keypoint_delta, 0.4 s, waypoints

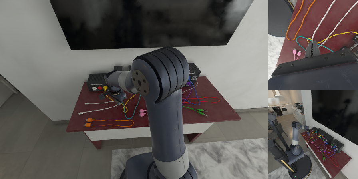R -101 565 428, 0 100 8, -80 -5 60, 3. Base. Head -6 46. Camera 676, 0 72 70, 100 0 0

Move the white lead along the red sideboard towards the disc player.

R545567478503500495510502490 B500500500
